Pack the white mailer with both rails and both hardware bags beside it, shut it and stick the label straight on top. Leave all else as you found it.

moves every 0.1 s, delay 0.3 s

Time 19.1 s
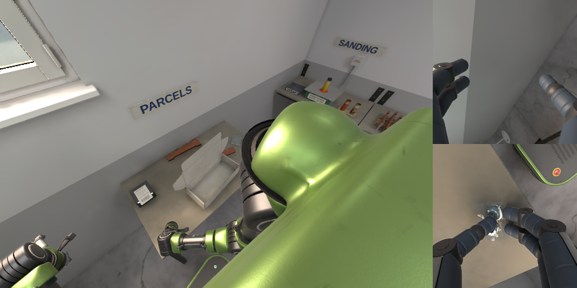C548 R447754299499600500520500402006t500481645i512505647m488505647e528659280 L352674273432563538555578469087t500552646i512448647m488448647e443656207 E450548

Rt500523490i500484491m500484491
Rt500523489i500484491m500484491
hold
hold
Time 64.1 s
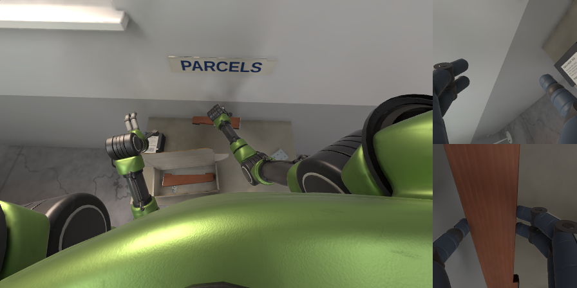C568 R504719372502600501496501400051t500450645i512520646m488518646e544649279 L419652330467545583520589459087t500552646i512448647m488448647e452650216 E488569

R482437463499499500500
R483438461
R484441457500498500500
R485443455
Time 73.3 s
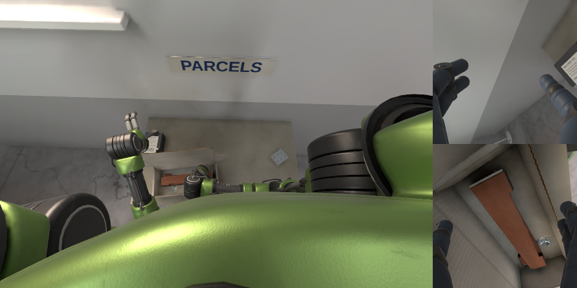C568 R485716284498600502468501405126t500425645i512574647m488574647e567652257 L419652330467545583520589459087t500552646i512448647m488448647e452650216 E488569

R568492516500532497500t500512500i500490500m500489500
R566494520500533497500t500512500i500489500m500489500
R564496523500533497500t500512500i500488500m500488500
R564498526499533496500t500512495i500489498m500489497
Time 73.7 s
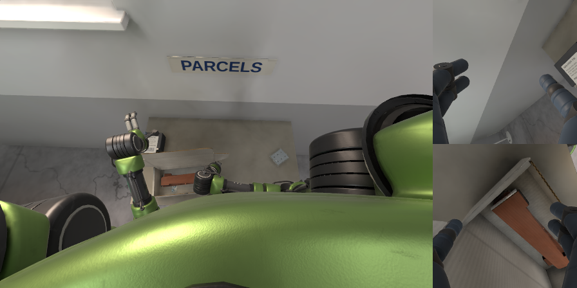C568 R505713288500600502440502420101t500441645i512559647m488559647e579649252 L419652330467545583520589459087t500552646i512448647m488448647e452650216 E488569

R563501528499532496500t500512491i500489494m500489493
R562503531499532496500t500513485i500488488m500488487
R562506533499532496500t500511488i500487486m500488487
R561508534499533496500t500504499i500497499m500497499
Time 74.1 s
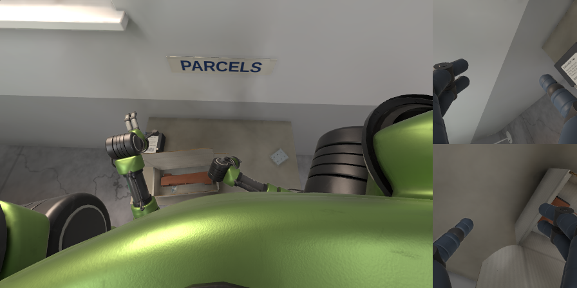C568 R527711296503600500414503449072t500456643i512545646m488544645e581647240 L419652330467545583520589459087t500552646i512448647m488448647e452650216 E488569

R561510535499533496500t500501497i500499497m500499497
R560511535500532496500t500502498i500500499m500499499
R561512535500532497500t500510494i500492495m500492495
R561513533501532497500t500501498i500497495m500498496
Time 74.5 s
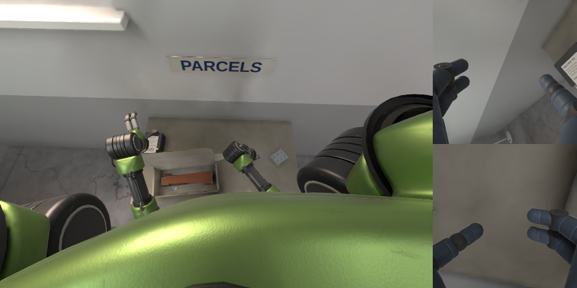C568 R547714307506600496401506484050t500467633i512534636m488534636e568648233 L419652330467545583520589459087t500552646i512448647m488448647e452650217 E488569

R562515532502533498500t500505497i500496496m500496496
R563517530503533498500t500496501i500501499m500502499
R564518527503533499500
R564519523504533500500m500502501
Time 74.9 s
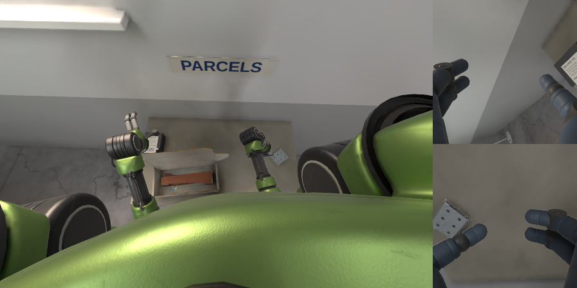C568 R568718318507600493403508522040t500472629i512529631m488529631e557651243 L419652330467545583520589459087t500552646i512448647m488448647e452650216 E488569

R563520519505533501500i500501500
R559521514506532502500
R546519509505527502500
R531515504504520502500
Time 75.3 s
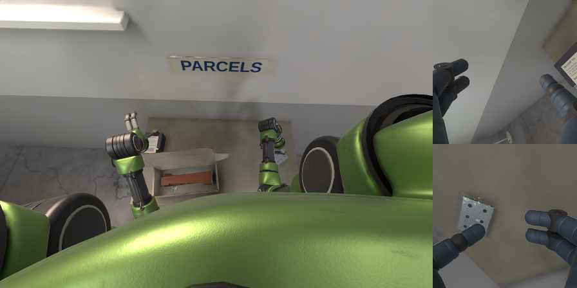C568 R588724327504600495419506558044t500469630i512530631m488530631e555652259 L419652330467545583520589459087t500552646i512448647m488448647e452650216 E488569

R516508501503511501500
hold
R501500499
hold
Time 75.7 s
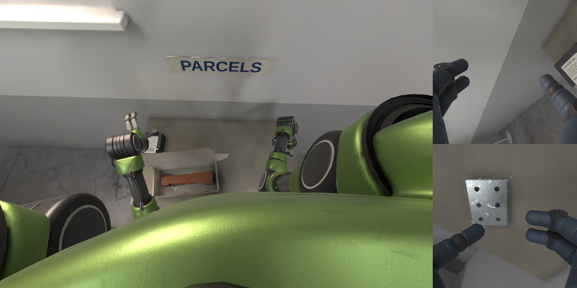C568 R603731330500600499439500579044t500469630i512530631m488531631e559652268 L419652330467545583520589459087t500552646i512448647m488448647e451650216 E488569

hold
hold
R499509500500501500500t500502500i500499500m500499500
R497521499500502500500t500505498i500496499m500496499
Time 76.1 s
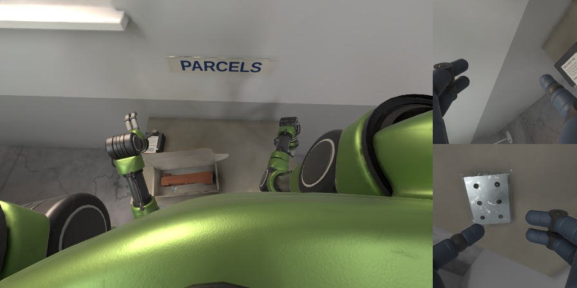C568 R604731330500600501441499581044t500469630i512530631m488531631e560652268 L419652330467545583520589459087t500552646i512448647m488448647e452650216 E488569

R496533499500503500500t500502499i500499499m500499499
R496539498500503500500t500505498i500496499m500496499
R498538499t500500501i500499500m500499500
R499534499m500499501
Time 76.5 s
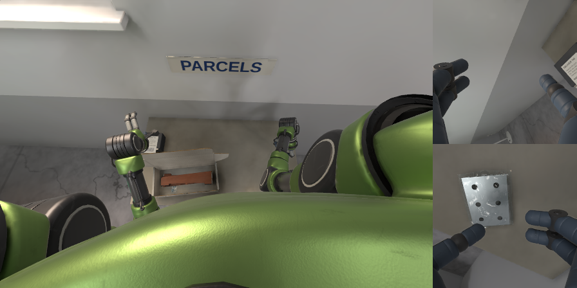C568 R603735331500600500442500582040t500471629i512529630m488529630e560652270 L419652330467545583520589459087t500552646i512448647m488448647e452650216 E488569

R499527499
R499520499
R500511499t500499500
hold
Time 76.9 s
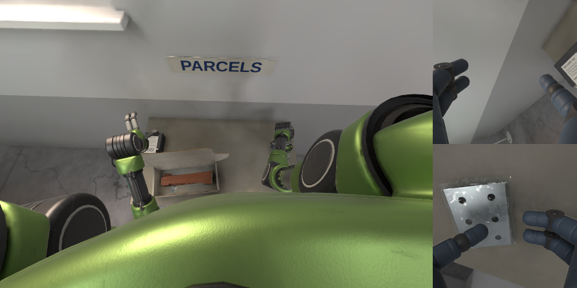C568 R603748330500600500444500583038t500472629i512527630m488527630e563650276 L419652330467545583520589459087t500552646i512448647m488448647e452650216 E488569

hold
Rt500503501i500496501m500496500
Rt500504501m500495500
Ri500495500m500495500
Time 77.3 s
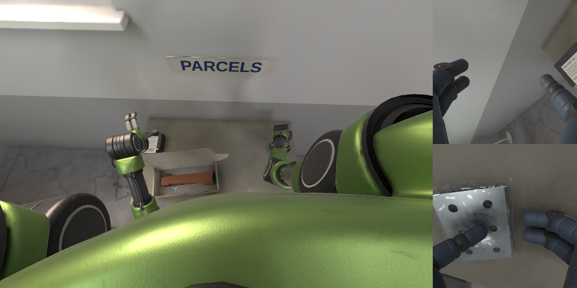C568 R603752331500600500444500583038t500472628i512527630m488527631e564650278 L419652330467545583520589459087t500552646i512448647m488448647e452650216 E488569

Rt500504501i500495500m500495500
R499502499t500504501i500495500m500495500
Rt500499501i500495500m500495500
Ri500495500m500495500
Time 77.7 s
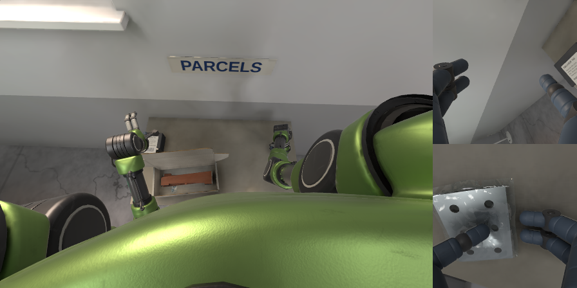C568 R603752331500600500444500583030t500475629i512523631m488523631e564650278 L419652330467545583520589459087t500552646i512448647m488448647e452650216 E488569

Ri500495500m500495500
Ri500495500m500495500
Ri500495500m500495500
Ri500495500m500495500
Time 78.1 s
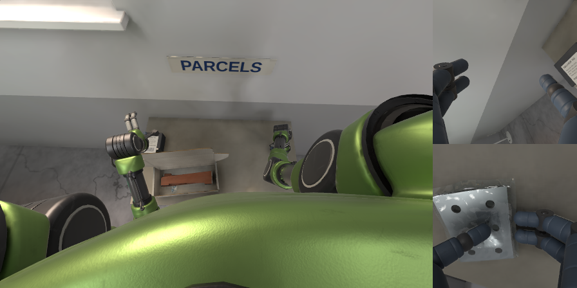C568 R603752331500600500444500583024t500475629i512516631m488516631e564650278 L419652330467545583520589459087t500552646i512448647m488448647e452650216 E488569

Ri500494500m500494500
Ri500494500m500494500
Ri500494499m500494499
Ri500494499m500494499
Ri500494499m500493499
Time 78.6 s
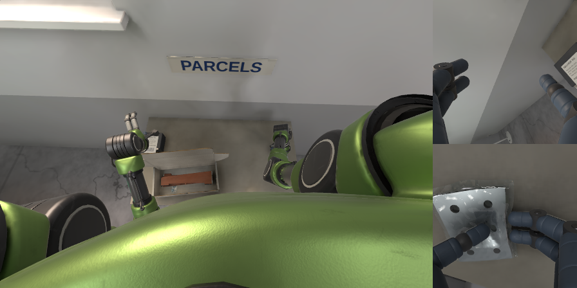C568 R603752331500600500444500583019t500475629i512511631m488512632e564650278 L419652330467545583520589459087t500552646i512448647m488448647e452650216 E488569

Rt500500501i500494499
Ri500494499m500493499
Ri500498499m500498499
Rt500507497i500495496m500495496
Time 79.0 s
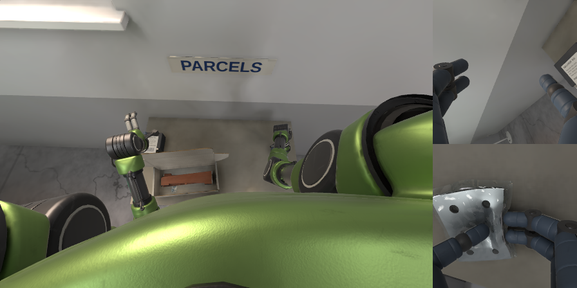C568 R603752331500600500444500583014t500474629i512506632m488506632e564650278 L419652330467545583520589459087t500552646i512448647m488448647e452650216 E488569

Rt500499501i500495499m500496499
Rt500505498i500495497m500494497
Rt500510496i500492495m500491495
Rt500516492i500489492m500488492
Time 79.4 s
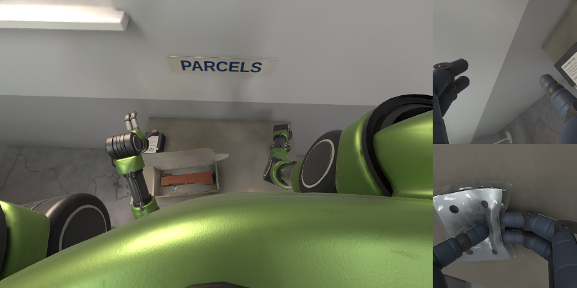C568 R603752331500600500444500583011t500475628i512504631m488503631e564650278 L419652330467545583520589459087t500552646i512448647m488448647e452650216 E488569

hold
Rt500501501i500498500m500498499
Rt500506499i500495498m500494497
Rt500501501i500499500m500498499
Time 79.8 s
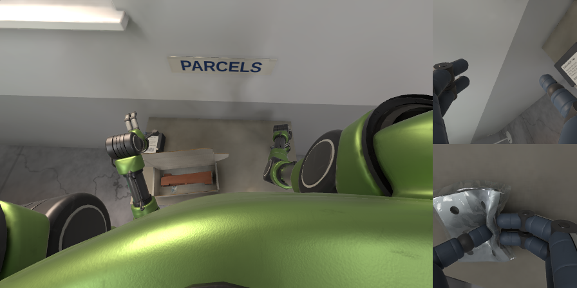C568 R603752330500600500444500583003t500479626i512499628m488499629e564650278 L419652330467545583520589459087t500552646i512448647m488448647e452650216 E488569

Rt500508497i500494496m500493496
Rt500514493i500490493m500489493
hold
Ri500491494
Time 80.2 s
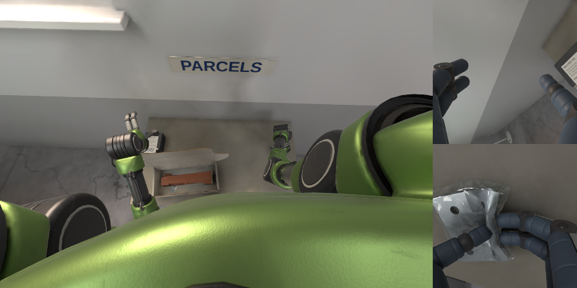C568 R603752331500600500444500583005t500478628i512500630m488500630e564650278 L419652330467545583520589459087t500552646i512448647m488448647e452650216 E488569

Rt500501501i500499500m500498499
Rt500507498i500495497m500494497
Rt500513494i500491494m500490493
hold
hold
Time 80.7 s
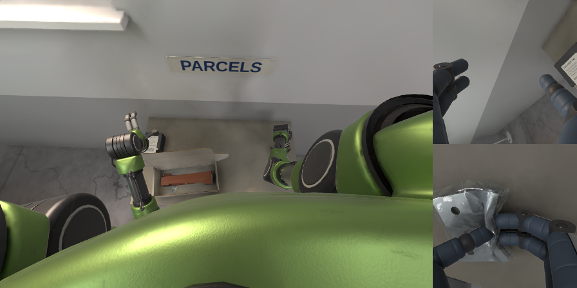C568 R603752331500600500444500583004t500478627i512500630m488499630e564650278 L419652330467545583520589459087t500552646i512448647m488448647e452650216 E488569

Rt500499502i500500501m500501500
Rt500505499i500496498m500496498
Rt500511495i500492495m500492494
Rt500515492i500489492m500488492
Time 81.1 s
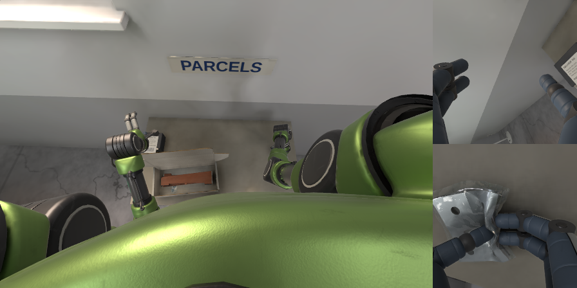C568 R603752331500600500444500583002t500480627i512499629m488498630e564650278 L419652330467545583520589459087t500552646i512448647m488448647e452650216 E488569

R496498498499498500500
R489493497498493500500m500490493
R475486493496486500500
R458480486495480500500
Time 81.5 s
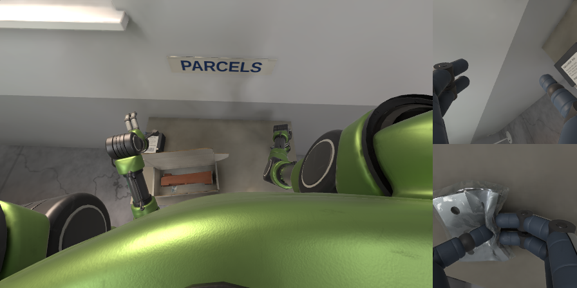C568 R603752330500600500444500583002t500480627i512498629m488499630e564650278 L419652330467545583520589459087t500552646i512448647m488448647e452650216 E488569

R446474481495476500500t500512494
R440471476495474501500
R440469474496473502500
R441469473497473503500i500491494
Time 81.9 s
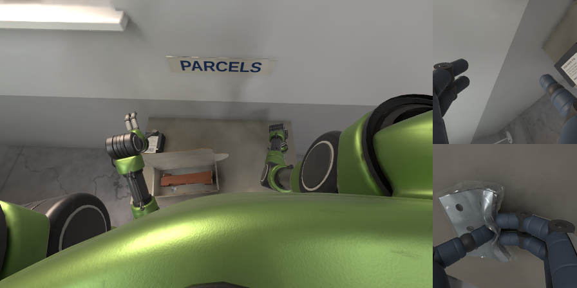C568 R595748328501600496434503575001t500480627i512498629m488498629e559651272 L419652330467545583520589459087t500552646i512448647m488448647e451650216 E488569

R442468472499474504500
R443467471499474506500t500499502i500501501m500501501
R444466469499474507500t500505499i500497499m500497499
R445465468500473508500t500511494i500492495m500492495
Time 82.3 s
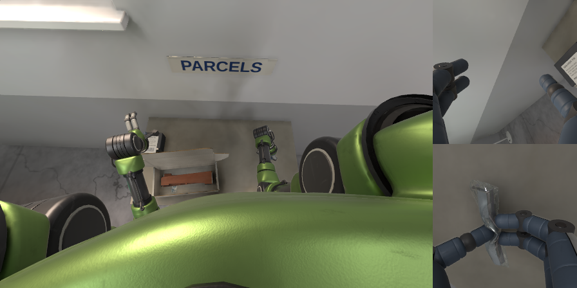C568 R573737319502600491412506547000t500480627i512498629m488498629e555652250 L419652330467545583520589459087t500552646i512448647m488448647e452650216 E488569

R446465468500473509500t500517490i500489492m500489492
R447465468500473510500m500490493
R447465468501473511500t500514492
R446465468501473511500t500499501i500501500m500501500
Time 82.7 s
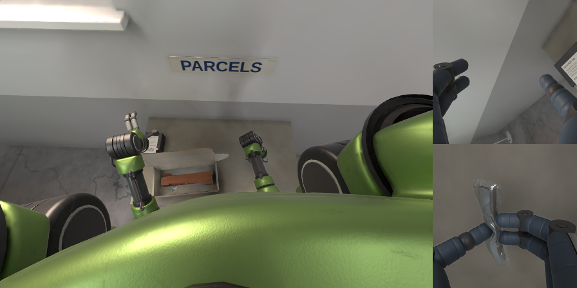C568 R554726309498600491402500518002t500479628i512499630m488499630e563649236 L419652330467545583520589459087t500552646i512448647m488448647e452650216 E488569

R445466469501472511500t500505498i500497498m500496498
R443468470502471511500t500512494i500492495m500492495
R440471472502471511500t500517490i500489492m500489492
R437474474503470509500m500490493
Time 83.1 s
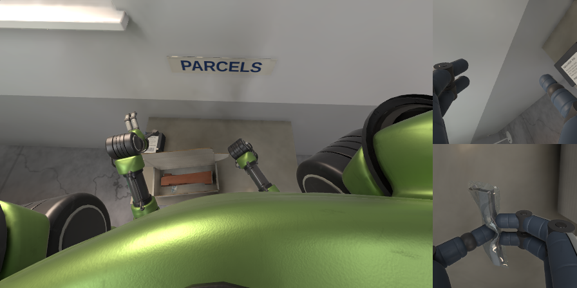C568 R536714299490599490402489486004t500478629i512500630m488500630e575647232 L419652330467545583520589459087t500552646i512448647m488448647e452650216 E488569

R434479478504470507500t500514492i500490493
R431486483506470505500
R428493488507470502500
R427501493508471499500
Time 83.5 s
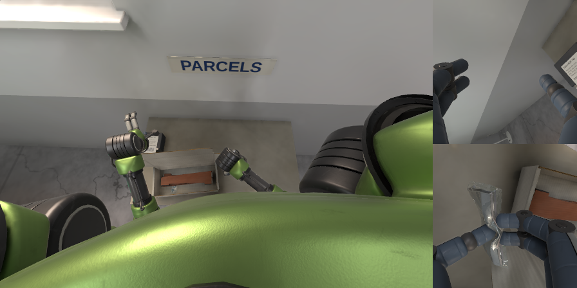C568 R516705289484598489414480453000t500481627i512499629m488499629e582647243 L419652330467545583520589459087t500552646i512448647m488448647e452650216 E488569

R428509499509472496500
R430518504509474492500
R440527506509477491500
R455537506508482491500
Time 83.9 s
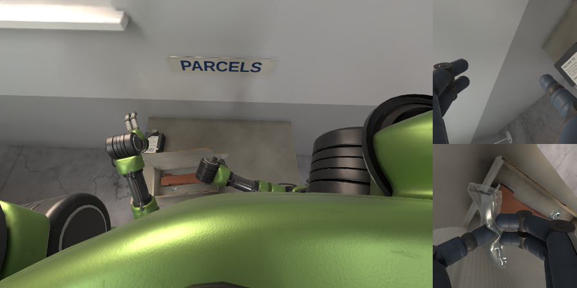C568 R492703286486599491435484425000t500481628i512499629m488499629e569651255 L419652330467545583520589459087t500552646i512448647m488448647e452650216 E488569

R473545504505488493500
R488550503
R497548500501498499500
R500541497
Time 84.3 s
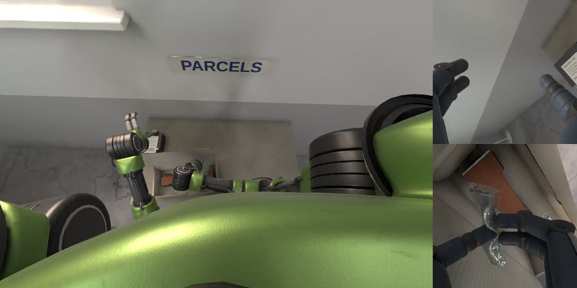C568 R474713288498600499456498410000t500481628i512499629m488499629e551652259 L419652330467545583520589459087t500552646i512448647m488448647e452650216 E488569

R499535494
R498531492
R497529491
R497526491
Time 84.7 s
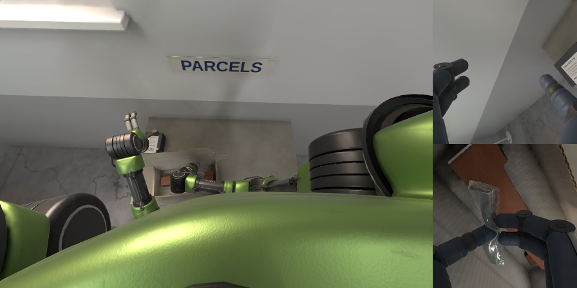C568 R471729288501600500459500409000t500481628i512499629m488499629e546652260 L419652330467545583520589459087t500552646i512448647m488448647e452650216 E488569

R498520493t500511494i500493495m500493495
R500512496t500504498i500506499m500506499
Rt500496501i500520501m500517501
Rt500493502i500524500m500521500
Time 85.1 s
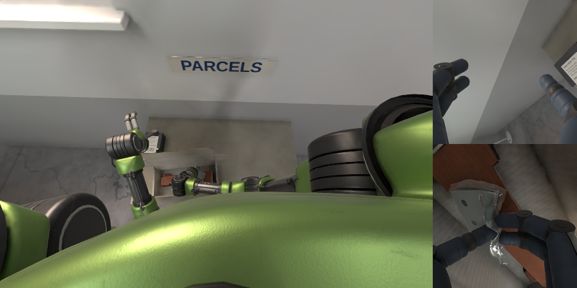C568 R470738286500600500459500409000t500482627i512499630m488499629e543652260 L419652330467545583520589459087t500552646i512448647m488448647e452650216 E488569

R500499499t500492502i500521499m500521499
Ri500513500m500514500
Rt500498500i500504500m500506500
hold
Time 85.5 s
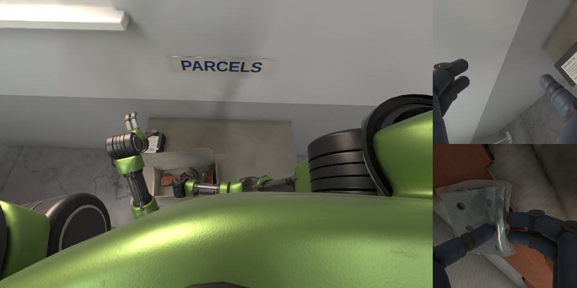C568 R470741285500600500459500409017t500479628i512514631m488513630e542651260 L419652330467545583520589459087t500552646i512448647m488448647e452650216 E488569

Rt500501500
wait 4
R501489499 L508497506500502500500
R502479500500501501500 L516494515501505500500
R507474504500508503500 L529490528502508500500
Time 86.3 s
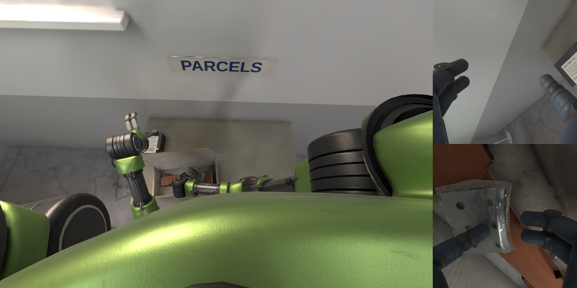C568 R470741285500600500459500409033t500475629i512525630m488525630e542651260 L419652330467545583520589459087t500552646i512448647m488448647e452650216 E488569

R515478508500517506500t500495500i500504500m500504500 L538487538502511500500
R524483511499527508500t500487508i500513508m500513508 L545485544502513501500
R531486511498533510500t500481515i500520516m500520516 L548484547502514501500
R535482507497537512500t500477515i500524515m500523515 L549483547503514501500
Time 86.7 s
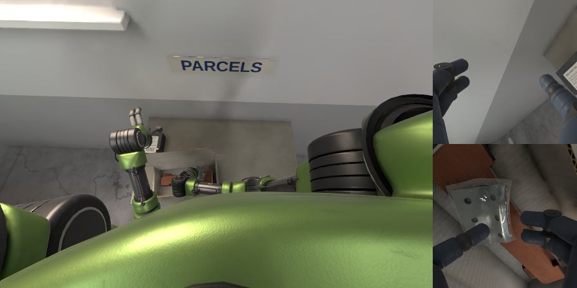C568 R472734286497600500452499412034t500474629i512525630m488525630e547652260 L427650338474544586517590459087t500552646i512448647m488448647e449652223 E488569

R538477503496538513500t500484509m500516509 L549483547503514500500
R540472500496538513500t500491503 L548483546503514500500
R541470499497538512500 L548483546502514501500
R541472499498538512500 L547483545502513501500
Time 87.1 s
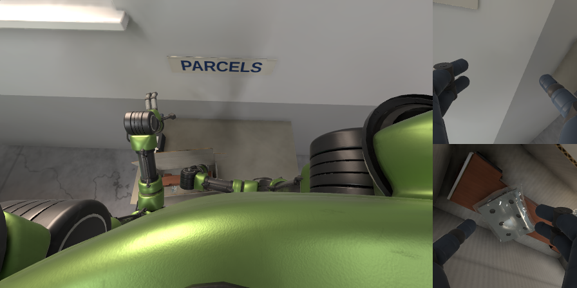C568 R482728288484599501422488439082t500450645i512550646m488550646e559652257 L443644354487541590509591460087t500552646i512448647m488448647e447652239 E488569

R542475499498538511500 L545484544502513501500
R542481501499538511500 L538487536502511500500
R542486502499538511500 L528490527502508500500
R542492504500539510500 L516494514
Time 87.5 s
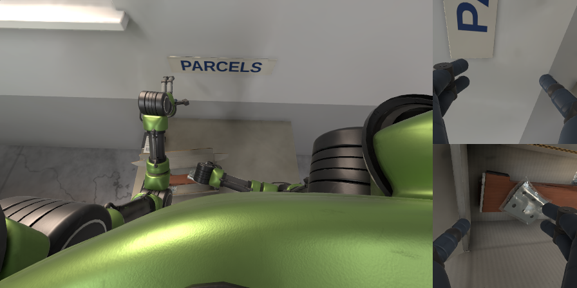C568 R495718289471595508406473479088t500447645i512552647m488552647e575650251 L459639370501539592502592461087t500552646i512448647m488448647e450650256 E488569

R542497505501539510500 L507496505501502500500
R542502507502539509500
R543507509502539509500
R543512511502539509500 L499500499
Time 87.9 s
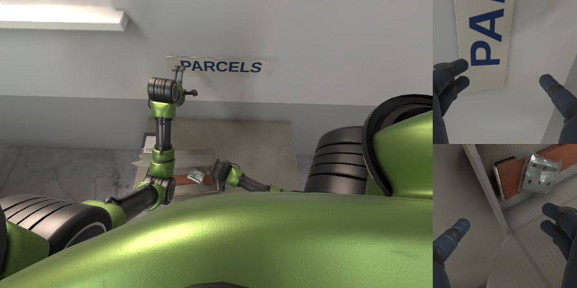C568 R509715291466591522410461522088t500447645i512553647m488552647e587645240 L466637377507538592499593462087t500552646i512448647m488448647e451648262 E488569

R544516513503539509500
R544520514503539508500
R544523515504539508500
R544525516504538507500
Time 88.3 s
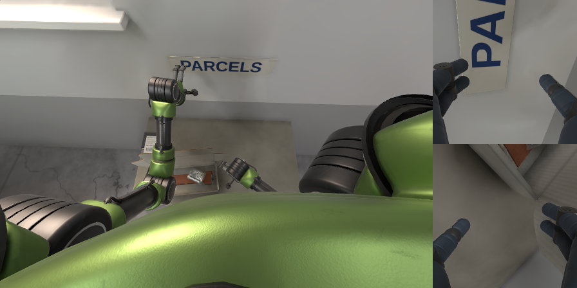C568 R524718295470587539434452557088t500447645i512553647m488552647e589640225 L466637378507538592499593462087t500552646i512448647m488448647e451648263 E488569

R542525516504536507500
R534521513503530505500
R525516510502522504500
R515509505501512502500
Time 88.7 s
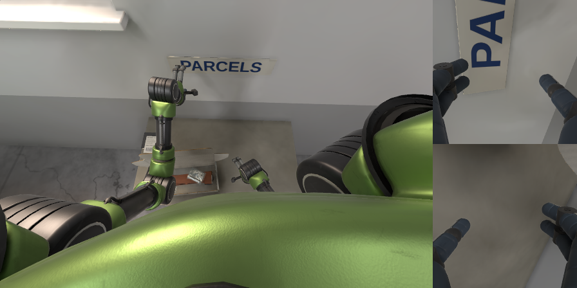C568 R539726301483583553469445577088t500447645i512553647m488552647e575638212 L466637378507538592499593462087t500552646i512448647m488448647e451648263 E488569

hold
hold
hold
hold
